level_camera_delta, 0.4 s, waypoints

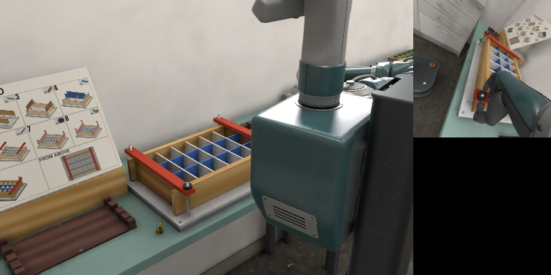R 205 577 1126, 1 100 0, -91 0 -41, 19, tips 16 23 106, 17 71 108, 6 44 69, -10 41 61, -21 39 55. Base. Camera 660, -1 43 90, 100 3 0

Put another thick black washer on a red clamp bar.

R500498500501500500501t500500500i500500500m500500504r500500503l500499503 B500500500
